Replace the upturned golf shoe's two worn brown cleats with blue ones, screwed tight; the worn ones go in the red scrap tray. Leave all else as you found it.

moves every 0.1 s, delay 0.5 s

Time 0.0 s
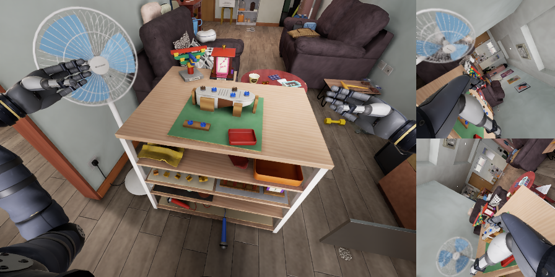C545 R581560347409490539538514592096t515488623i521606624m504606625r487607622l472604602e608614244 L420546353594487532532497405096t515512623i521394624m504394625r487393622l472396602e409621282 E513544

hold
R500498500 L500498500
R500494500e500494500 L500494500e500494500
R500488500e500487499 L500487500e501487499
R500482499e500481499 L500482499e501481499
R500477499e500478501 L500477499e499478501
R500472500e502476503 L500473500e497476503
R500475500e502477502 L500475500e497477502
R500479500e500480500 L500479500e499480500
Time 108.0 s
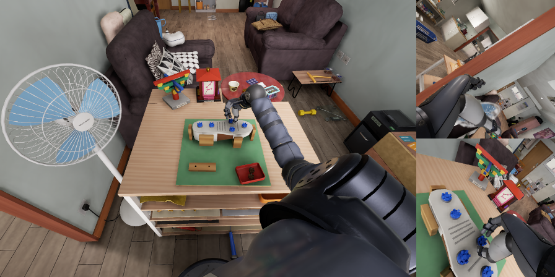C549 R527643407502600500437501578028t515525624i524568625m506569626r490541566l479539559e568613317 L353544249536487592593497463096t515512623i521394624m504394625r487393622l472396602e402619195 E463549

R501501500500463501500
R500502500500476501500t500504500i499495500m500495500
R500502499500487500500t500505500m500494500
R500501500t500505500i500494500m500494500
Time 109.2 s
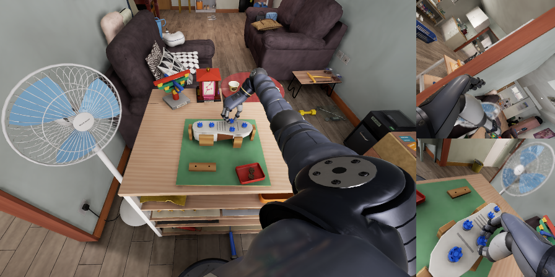C549 R527644407500600500404500472020t515527624i524562625m506562625r490540566l479539559e556590341 L353545249536487592593497464096t515512623i521394624m504394625r487393622l472396602e402619196 E463549

R500502500500552500500r500500497l500500498
R500503500500554500500l500500498
R500503500500555500500e507529467
R500502499500556501500r500501497l500501498
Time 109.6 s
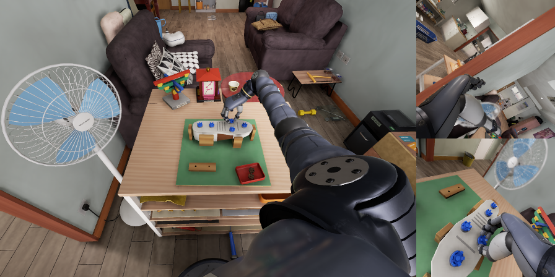C549 R527644407500600500400500499018t515529624i524562625m506562625r490540562l479539556e563598334 L353544249536487592593497463096t515512623i521394624m504394625r487393622l472396602e402619196 E463549

R500503500500556501500
R500503500500555500500e468522486
R500502500500555499500
R500503500500556499500t505518495r499501499l500501499
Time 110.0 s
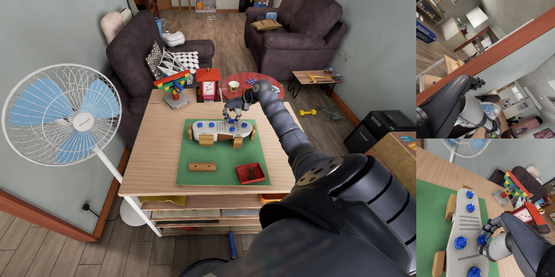C549 R527644407501600500429501570017t514529624i524562625m506562625r490540560l479540553e570611320 L353544249536487592593497463096t515512623i521394624m504394625r487393622l472396602e401619196 E463549

R500503500500556499500
R500502500500555499500
R500502500500550499500t504519494r500501499
R500502501500543499500
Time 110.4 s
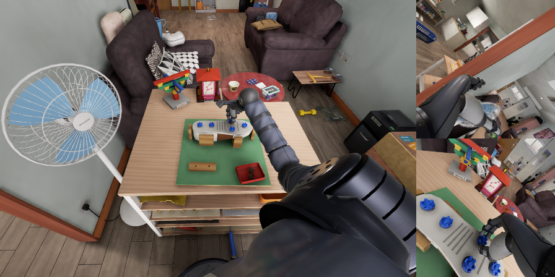C549 R527644407500600499503501600017t514530624i524562625m506562625r490541557l479540552e558620314 L353544249536487592593497464096t515512623i521394624m504394625r487393622l472396602e402619196 E463549

R500502501500536499500
R500502500500530500500
R500502500500518500500t509518495i498492498
R500502500500507500500
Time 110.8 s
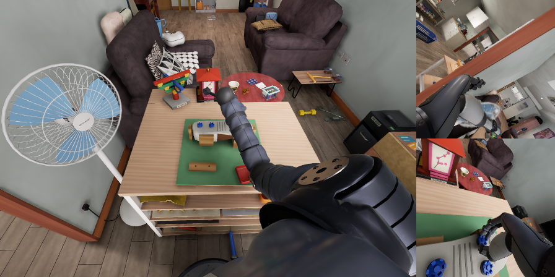C549 R527644407500600500573500568017t514530624i524561625m506562625r490542556l478541551e538619318 L353544249536487592593497464096t515512623i521394624m504394625r487393622l472396602e402619196 E463549

hold
R501502500500501500500t511518494m499490496
hold
R501502500500502500500t511521493i497491497m499489496
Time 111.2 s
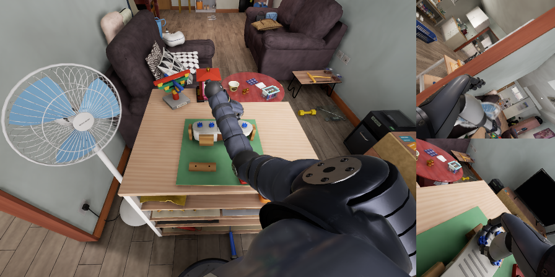C549 R527644407500600500594500533017t511530624i524560625m506563625r490543556l478541551e528613324 L353544249536487592593497464096t515512623i521394624m504394625r487393622l472396602e402619195 E463549

R501502500500508500500t511523492i497489496m500488495
R501502500500513500500t511524492
R501502500500515500500
R500502499500516500500t512524491
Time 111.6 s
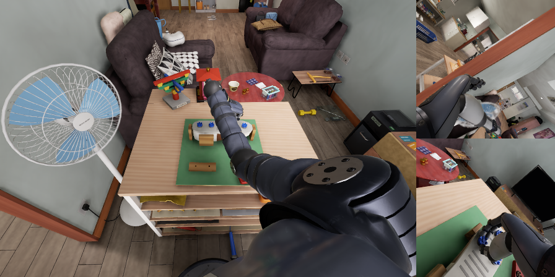C549 R527644407500600500595500532017t512530624i524561625m506563625r490543556l478541551e527613324 L353544249536487592593497464096t515512623i521394624m504394625r487393622l472396602e402619196 E463549

R500502499500516500500
R500502499500514500500
R501502499500509501500
Rt516524491m499486494
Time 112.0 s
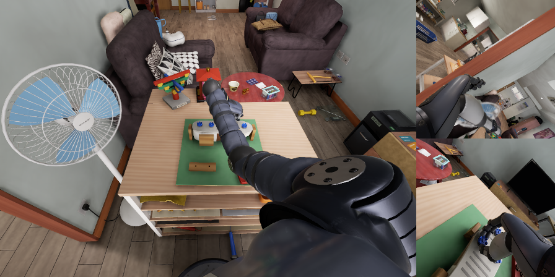C549 R527644407500600500598500518017t512530624i523560625m507563625r490543556l478541551e525610326 L353544249536487592593497464096t515512623i521394624m504394625r487393622l472396602e402619196 E463549

hold
hold
hold
hold
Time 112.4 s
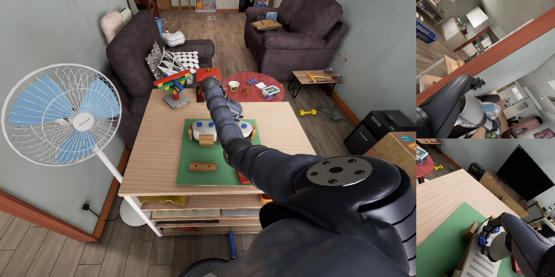C549 R527644407500600500600500500016t510531623i524560625m507563625r490543556l478541551e522606329 L353544249536487592593497464096t515512623i521394624m504394625r487393622l472396602e402619195 E463549

hold
R501501499t509512497i499495498m499493497
Rt500501500i500499500m500499500
R501500499t500499500i500502500m500501500
Rt501498500i500503500m500503500
Rt502497500i500505500m500504500
R500498498t502500500i499501500m500500499
R501491499500498500500t502493500i500510500m500506500r500499502l500499501
R501483499500495500500t503496500i500507500m499503500r500499504l500499503
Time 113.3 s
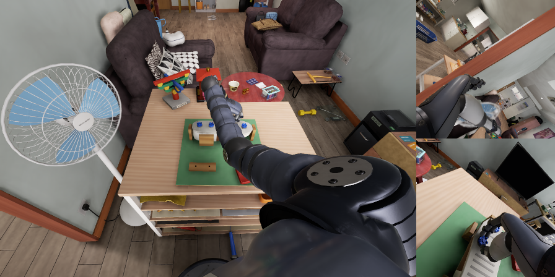C549 R527644407500600500600500500018t508529624i524560625m508564625r490543556l478541551e522606329 L353544249536487592593497463096t515512623i521394624m504394625r487393622l472396602e402619195 E463549

R500474497501491499500t504489500i500514500m499511500
R500471494501488498500t503488501i500513501m499512500r500499506l501499505e502509492
R501478493502486496500e503513488
R500487493504485495500t501495500r500499505l500500503e507517485
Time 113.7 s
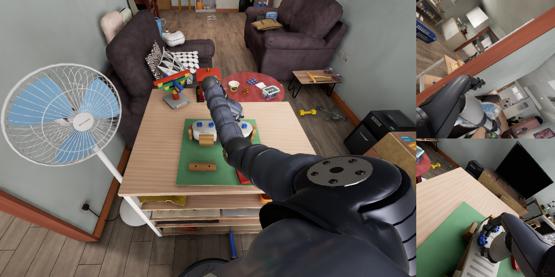C549 R527644406500600500600500500023t510527624i524564625m508567625r490543556l478541551e522606329 L353544249536487592593497463096t515512623i521394624m504394625r487393622l472396602e402619195 E463549

R500492492505484494500t501498500r500500502l500500502e507519481
R500492492505483493500r500500502l500500502e505518479
R500491491505484493500e508518480
R500491489505484493500e514517481
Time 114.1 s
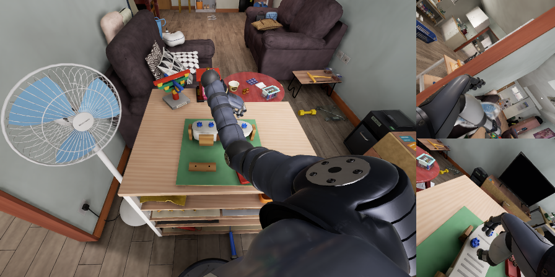C549 R527633405502600501599498514050t514515624i524580625m506579625r490541562l478540556e523610326 L353544249536487592593497463096t515512623i521394624m504394625r487393622l472396602e402619195 E463549

R501491489505484493500
R501491490505484493500
R501491489505484494500
R501491489505484494500l501499501
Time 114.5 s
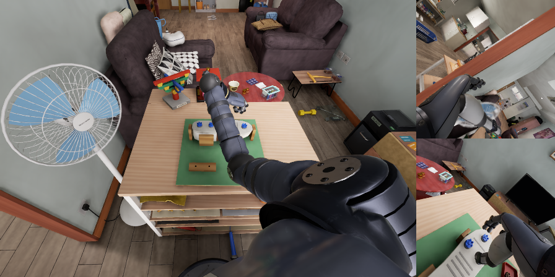C549 R527629402510599510592487538056t515511624i524582626m506582625r490540566l478540559e526618317 L353544249536487592593497463096t515512623i521394624m504394625r487393622l472396602e402619195 E463549

R501491489505484493500
R500491489505483493500
R501491490505483494500
R501491490504484494500
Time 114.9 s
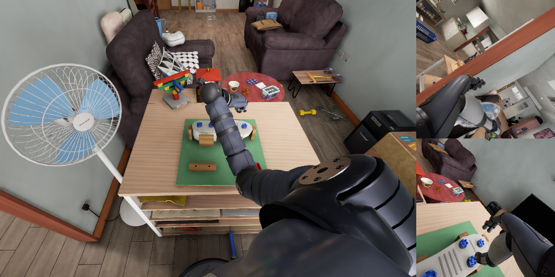C549 R528625397517596521578474557056t515511624i524582626m506582625r490540566l478540559e535624309 L353544249536487592593497463096t515512623i521394624m504394625r487393622l472396602e402619195 E463549

R501492490504486494500
R501493491504487495500e527500490
R501495494503490496500
R501497496502494498500
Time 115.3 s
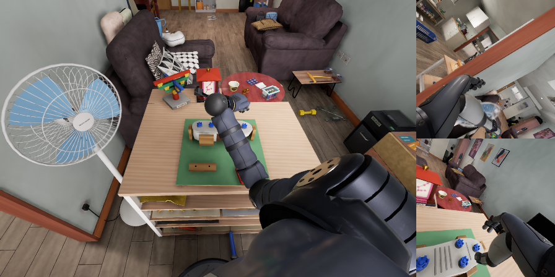C549 R528620393519592533558462572056t515511624i524582626m506582625r490540566l479539560e546628302 L353544249536487592593497463096t515512623i521394624m504394625r487393622l472396602e402619195 E463549

R500499498501497499500
hold
hold
hold
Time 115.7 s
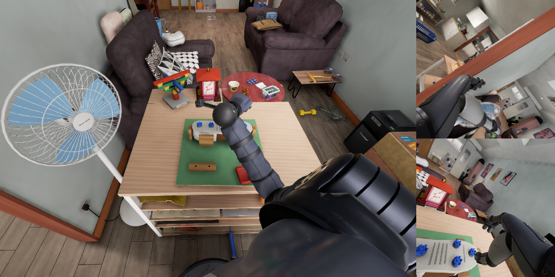C549 R529617389519589542538454580056t515511624i524582626m506582625r490540566l479539560e556629298 L353544249536487592593497463096t515512623i521394624m504394625r487393622l472396602e402619195 E463549

hold
hold
R501500500
hold
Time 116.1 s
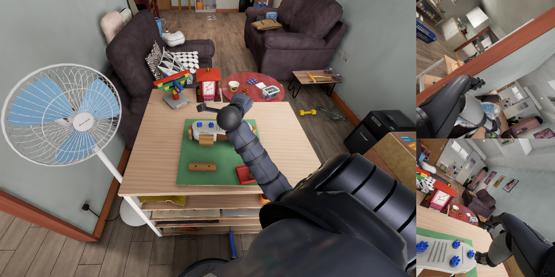C549 R528616389519588544534452581056t515511624i524582626m506582625r490540566l479539560e558629297 L353544249536487592593497463096t515512623i521394624m504394625r487393622l472396602e402619195 E463549

hold
hold
hold
hold
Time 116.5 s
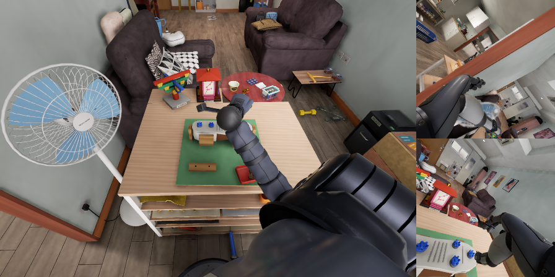C549 R528616389519588544534452581056t515511624i524582626m506582625r490540566l479539560e558629297 L353544249536487592593497464096t515512623i521394624m504394625r487393622l472396602e402619195 E463549

hold
hold
hold
hold
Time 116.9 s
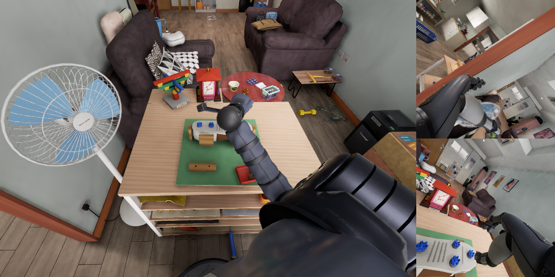C549 R529616389519588544534452581056t515511624i524582626m506582625r490540566l479539560e558629297 L353544249536487592593497464096t515512623i521394624m504394625r487393622l472396602e402619195 E463549

done
